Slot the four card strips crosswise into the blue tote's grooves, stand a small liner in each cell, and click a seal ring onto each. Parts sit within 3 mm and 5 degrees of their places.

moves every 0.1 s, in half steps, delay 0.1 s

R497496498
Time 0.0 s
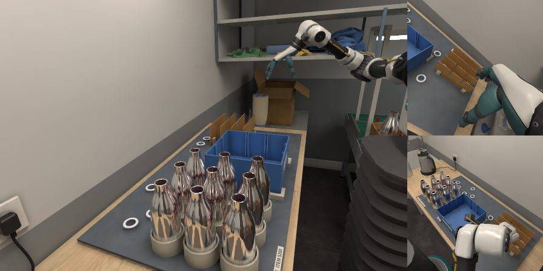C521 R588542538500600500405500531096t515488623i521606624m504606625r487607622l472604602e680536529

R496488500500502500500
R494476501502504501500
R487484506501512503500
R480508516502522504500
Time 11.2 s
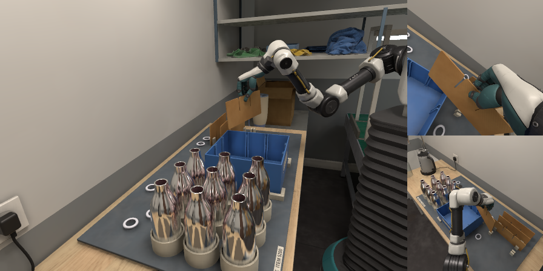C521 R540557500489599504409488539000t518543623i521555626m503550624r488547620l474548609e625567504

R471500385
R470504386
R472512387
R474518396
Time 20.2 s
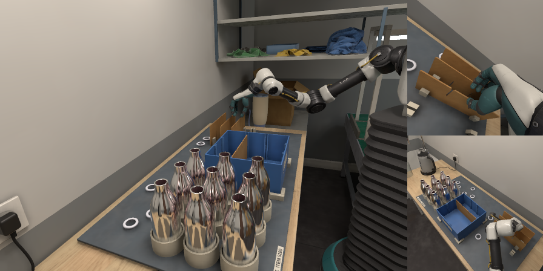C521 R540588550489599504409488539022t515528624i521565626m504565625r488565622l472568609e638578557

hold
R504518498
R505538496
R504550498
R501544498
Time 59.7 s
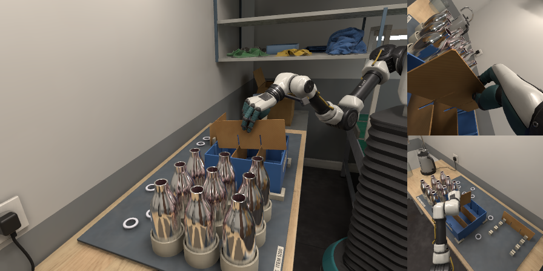C521 R536572452449586498439463430000t509544621i523549625m507556626r490543556l478542550e639579490

R503486499502498508500
R502490501503498507500
R499496502503498507500
R499500502503500507500
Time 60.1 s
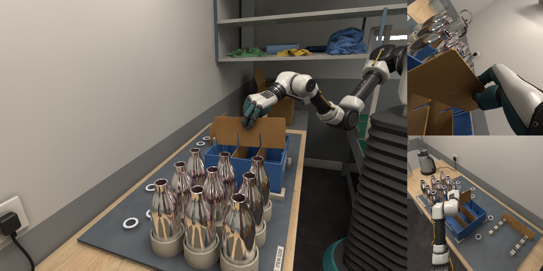C521 R536569451445583499442461429000t509544621i524549625m507556626r490543556l478542550e639579490

hold
R503498499501500503500
hold
hold
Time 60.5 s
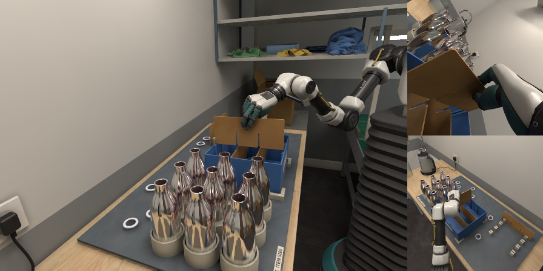C521 R535570452442582500443460428000t509544621i524549625m507556626r490543556l478542550e640580490

hold
R503496499499498502500
R503496499499496502500
R504494500496496502500
R503496502496496502500
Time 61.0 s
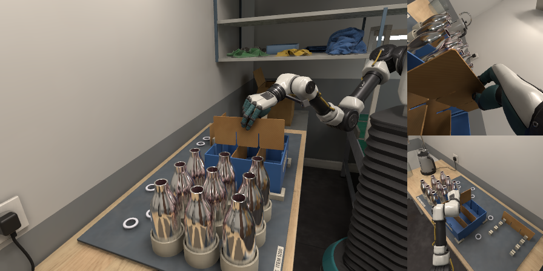C521 R535570452442581498445459428000t509544621i524549625m507556626r490543556l478542550e640580491

R503498502497496501500
R502502501498496499500
R501504498497498498500
R500508500498500496500
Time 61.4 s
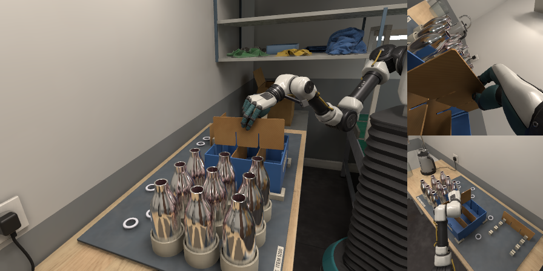C521 R535570452442581495447457427000t509544621i524549625m507556626r490543556l478542550e639581493

hold
Rt521548460i493479488m497465470
R503496499
hold
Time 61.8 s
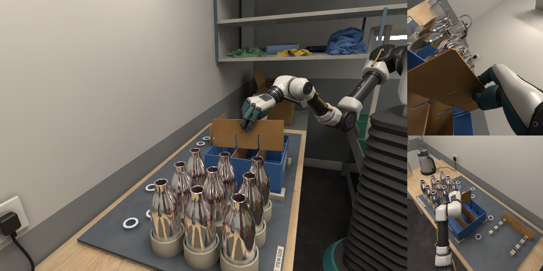C521 R535572452443582495446458428000t509544621i524549625m507556626r490543556l478542550e639581493

hold
R500498500
R500498500499498502500
R500500500501498503500
R503504499
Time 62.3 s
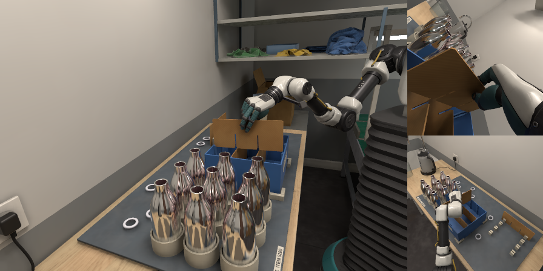C521 R534572452443582494446457427000t509544621i524549625m507556626r490543556l478542550e639581494

R506506499502500504500
R507506497
R507504497502500504500
R507504497502500504500
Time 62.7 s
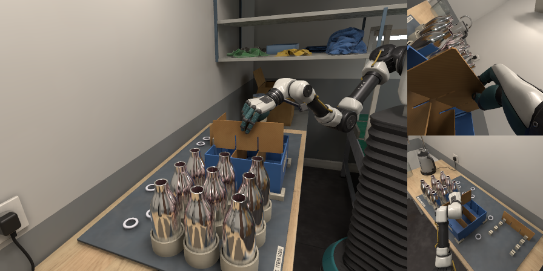C521 R534574452441581495447457427000t509544621i524549625m507556626r490543556l478542550e640582494

hold
hold
hold
R503502499
R504510500
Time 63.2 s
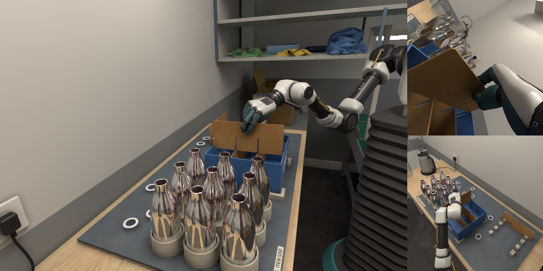C521 R535574452440580495448457426000t509544621i524549625m507556626r490543556l478542550e641583494

R506518499501498503500
R504520498
R503522499
R503526499
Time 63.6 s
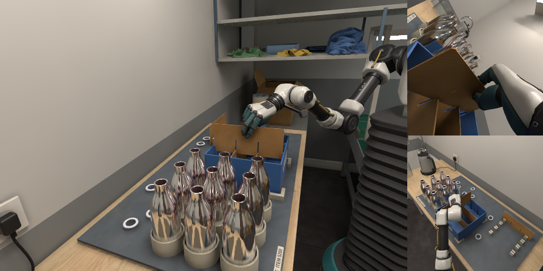C521 R535578452439579495449456426000t509544621i524549625m507556626r490543556l478542550e642585495

R503528499
R503532499
R503530499
R503526499
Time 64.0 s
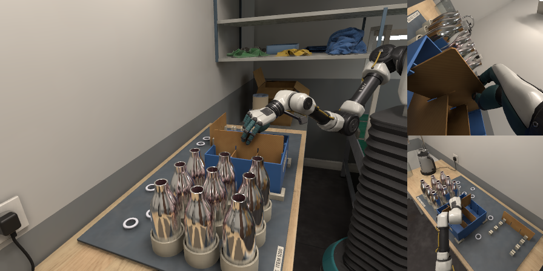C521 R535585452439579495449456426000t509544621i524549625m507556626r490543556l478542550e644587496

R503512499
hold
hold
R503506499499500497500
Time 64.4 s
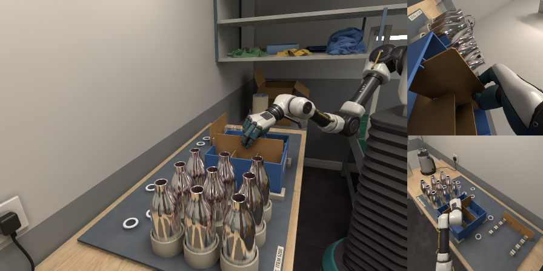C521 R535588452439579495449456426000t509544621i524549625m507556626r490543556l478542550e645588496

R503514499499500494500
R503516499498502489500
R503510499497502486500
R501508498494500484500
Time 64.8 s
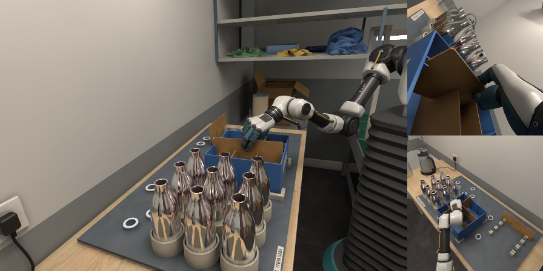C521 R535591452443582494447458427000t509544621i524549625m507556626r490543556l478542550e645588496

R500508500492500483500
R502506501492500483500
R502506501493500481500
R500508500493500481500
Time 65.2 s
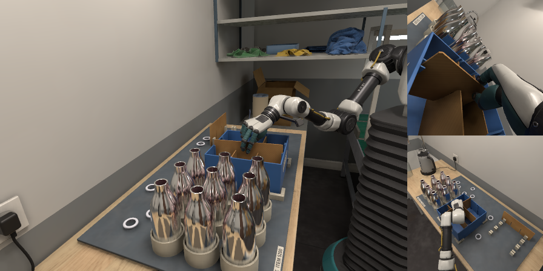C521 R535593452452587491442461429000t509544621i524549625m507556625r490543556l478542550e642586497

R500508500491500480500
R500508500491500480500
R500508500491500480500
R500506500491500480500
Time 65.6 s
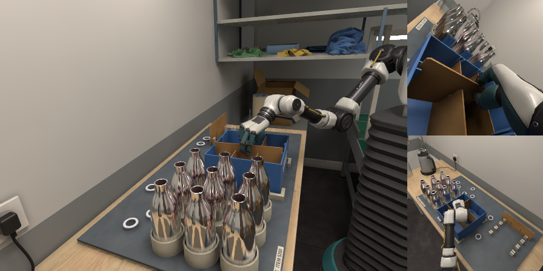C521 R535595452464592486438465430000t509544621i524549625m507556625r490543556l478542550e639584499

R500506500493500481500
R500512500493500481500
R500518500493500481500
R500518500492500483500
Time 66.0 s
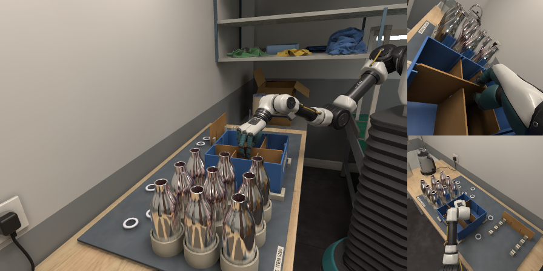C521 R535598452475595482434469432000t509544621i524549625m507556625r490543556l478542550e636581500

R502514501492500486500
hold
R503500499499500494500
hold
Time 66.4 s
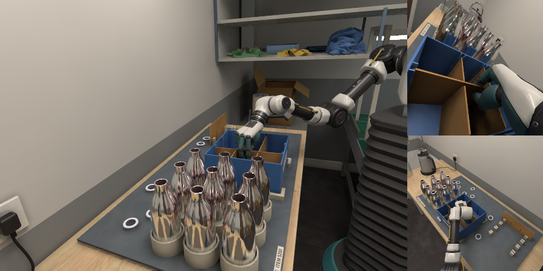C521 R535600452481596478432471433000t509544621i524549625m507556625r490543556l478542550e634579501

hold
R503500499
R503500499500500500500
R503502499501500503500
R504502498502500504500
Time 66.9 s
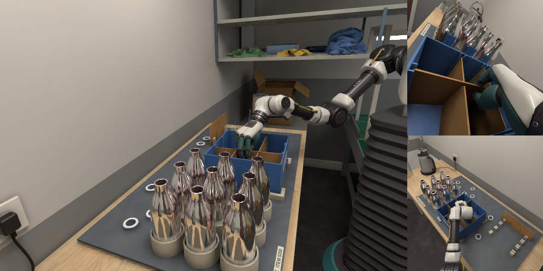C521 R535600452482596478432472433000t509544621i524549625m507556625r490543556l478542550e633578501

R504502498503500507500
R506502499503500507500
R506502499503500507500
hold
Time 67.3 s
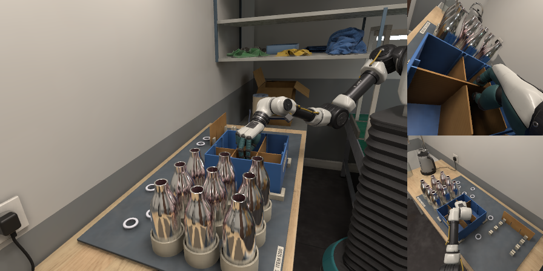C521 R535601452477595480433470432000t509544621i524549625m507556625r490543556l478542550e635580501

R503502499502500501500
R503502499
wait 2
R503502499500500500500t513528485i496488494m498480488
R503504499t501500500i500499500m500499500
Rt500498500i500502500m500502500
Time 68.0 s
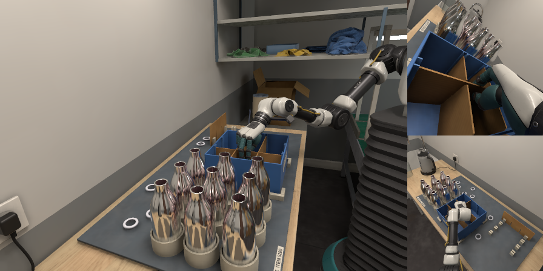C521 R535601452475595481434469432000t509544621i525549625m507556625r490543556l478542550e636581500

R503500499t500496500i499504500m500503500
R503480499t502489501i500512499m500509499r500499502l500499501
R503454499t505486502i499518499m499511499r500496504l501498505
R503430499t505489502i499511500m499506500r500499505l501499504
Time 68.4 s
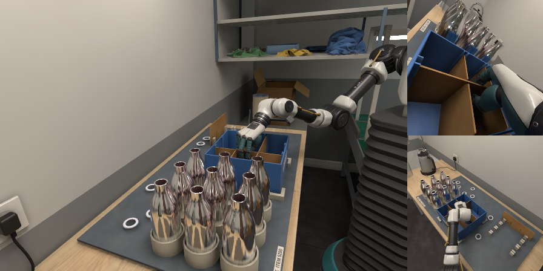C521 R535601452476595481434469432004t509539622i525555625m507561625r490543556l478542551e636581501

R504426500t504495502m500499501r500499503l501498504
R502428508502504501500t502499501i500499501r500501504l500499504
R498436522503508499500m500498500l500499504
R491450556502518497500i500499500r500501503
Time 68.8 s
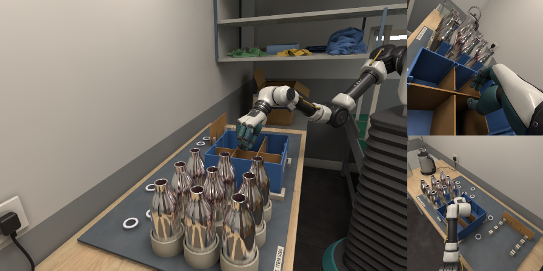C521 R535588453475595481433469432023t514528624i524566625m507566626r490541561l478539556e633578500

R485464587502528497500r500500502l501500502
R482478610502534494500
R483486617502536494500r500499501
R483492617502538494500r500499501
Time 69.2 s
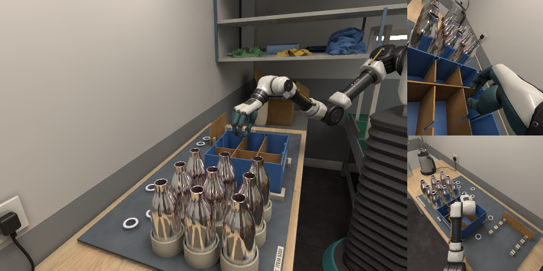C521 R532581467475596487422472444022t515528624i524565625m506565625r490541565l479539559e631577506

R481496616503538495500
R479494615502538494500
R480494618502538494500
R481496619502538494500
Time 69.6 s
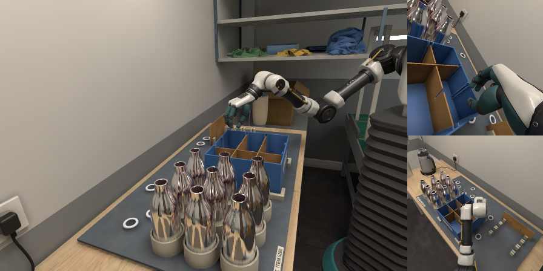C521 R527581491476597494410475465022t515528624i524565625m506565625r490541566l479539560e629577517

R481496619502538494500
R480498618500536493500
R480498618500536493500
R480498618500538493500
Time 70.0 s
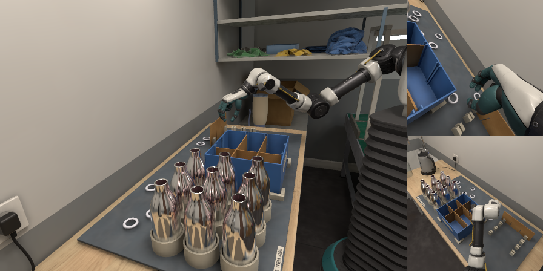C521 R523581514480598499403480489022t515528624i524565625m506565625r490541566l479539560e627574528

R480500618500538496500
R481500616500538496500
R481502616499536494500
R481508616499536494500
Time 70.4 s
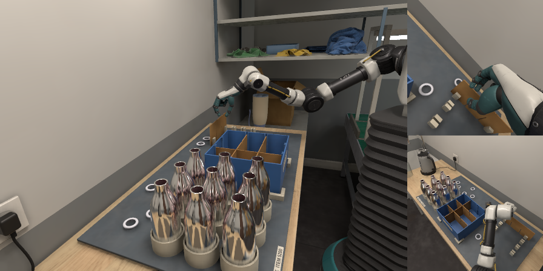C521 R519582537484599503402484514022t515528624i524565625m506565625r490541566l479539560e624569536

R482514610498534496500
R488522582499526497500
R494526551498518499500
R500518522500508500500
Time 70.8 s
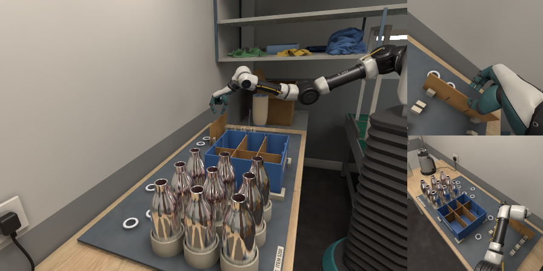C521 R515585558489599504407488535022t515528624i524565625m506565625r490541566l479539560e620560538

hold
hold
R504496498
hold
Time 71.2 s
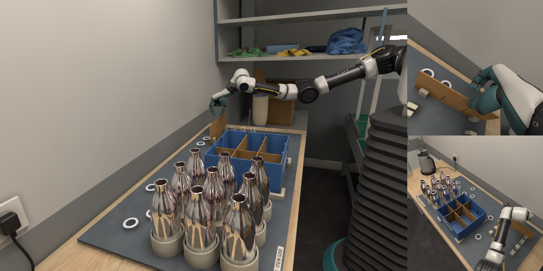C521 R514588561489599504408489539022t515528624i524565625m506565625r490541566l479539560e620560539

hold
R506514494
R508534491
R510548492
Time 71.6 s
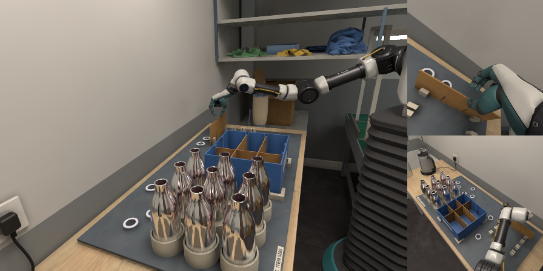C521 R514590561489599504408489538022t515528624i524565625m506565625r490541566l479539560e620560538

R507544497502502501500
R506526499
hold
R504496498
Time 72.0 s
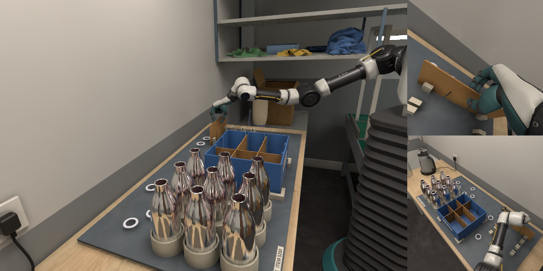C521 R515598560489599505409488539022t515528624i524565625m506565625r490541566l479539560e622564538

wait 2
Rt500505500i500496500m500495500
hold
Ri500495500m500495500
Rt500504500i500495500m500495500
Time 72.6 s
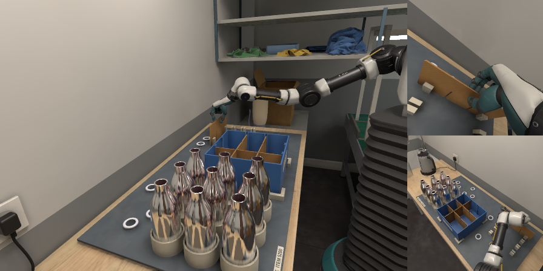C521 R515598560489599505409488539014t515532624i524561625m506561625r490541566l479539560e622564538

Rt500504500i500495500m500495500
Rt500504500i500495500m500495500
Rt500504500i500495500m500495500
Rt500504500i500495500m500495500
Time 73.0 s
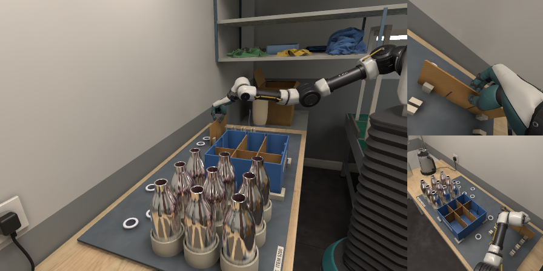C521 R515598560489599505409488539003t515537624i524556625m506555625r490541566l479539560e622564538

Rt500505500i500496500m500496500
Rt503521491i497490495m499490494r500500499l500500499
Rt506541475i494480489m498481487r500500497l500500497
Rt510552457i492473482m497474479l501500497
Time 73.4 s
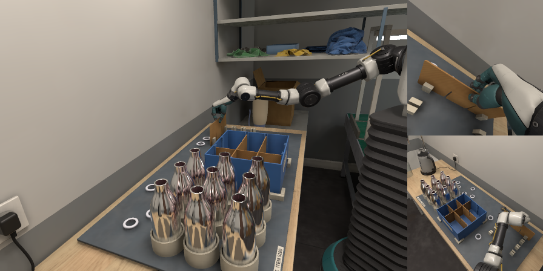C521 R515598560489599505409488539000t515540624i524552625m506552625r490541565l479539559e622564538

R506484499t510550459i493473483r500500497
R506464499t510550460i492472483m497472480r500500497l501501497
R506442499
R505426496500498500500r500500497l500500498
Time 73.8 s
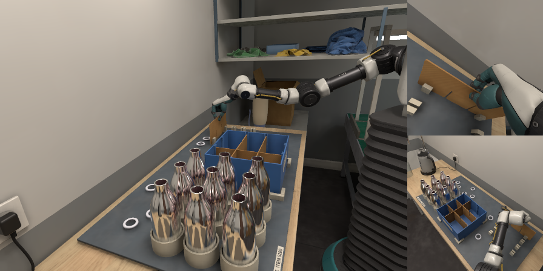C521 R515594560489599505409488539000t515542623i524552625m506553625r490540561l479539555e622563538

R510414485500490500500i492471482r500501497l500500498
R519406467498480499500
R526410448498470499500
R532424435500462500500r499501498l500501498
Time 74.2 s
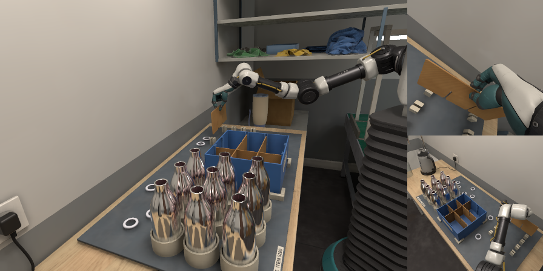C521 R516579556489599504406488531000t515542623i524552625m506552625r490541558l479540553e621560539

R533440429500458500500
R534450427500456500500
R533458426498458499500
R531464425498458499500m497472479r500501499l500501500
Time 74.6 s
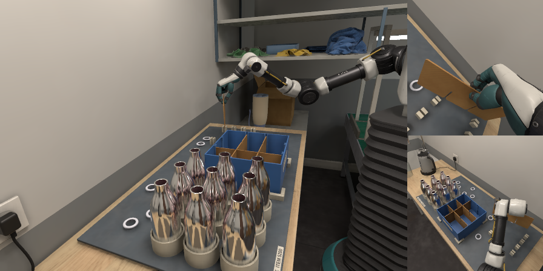C521 R522568543488599501401488504000t515542623i524552625m506552625r490542556l478541551e622562541

R530468422498458499500
R530470419500458500500
R529474417500458500500
R528480416498458499500
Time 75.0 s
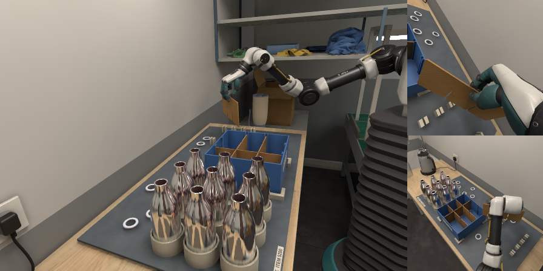C521 R528562528488599498404488477000t515542623i524552625m506552625r490543556l478542551e622562540

R527484413498458499500
R527486413498458499500
R527486413500458500500
R527488413500458500500
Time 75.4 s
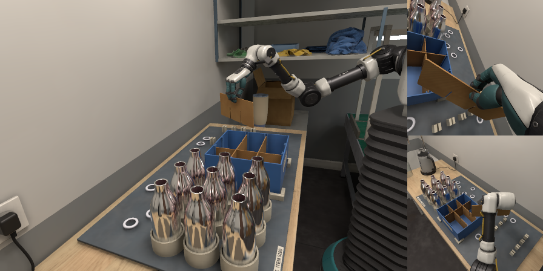C521 R532560511490599494414489450000t515542623i524552625m506552625r490543556l478542551e620562534

R526492410500458500500
R526492410497458501500
R526494407498458499500
R525496409500458500500
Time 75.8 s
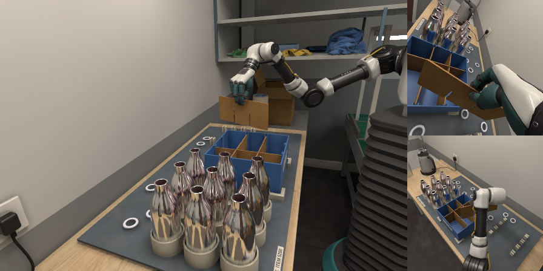C521 R537559493492599491431488428000t515542623i524552625m506552625r490543556l478542551e619561525

R526500407500458500500t509549461
R525506409499460502500
R523514422500466500500
R517524444500476500500
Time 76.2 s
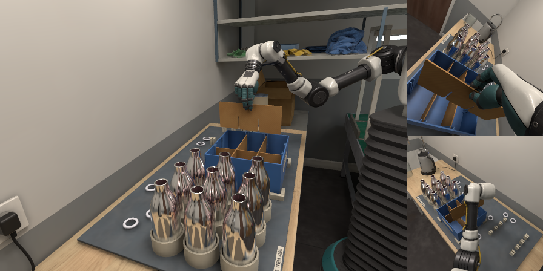C521 R541560476494599489454488412000t515542623i524552625m506552625r490543556l478542551e618558514

R510522469500486500500
R506512487
hold
hold
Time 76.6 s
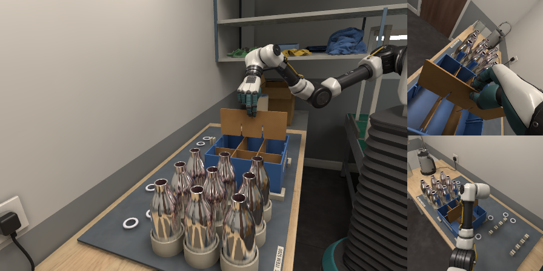C521 R543564470496599489462488408000t515542623i524552625m506552625r490543556l478542551e619558510

hold
R504498500497500501500
R504498500496500500500
R505500503496500500500
R505498503496500500500
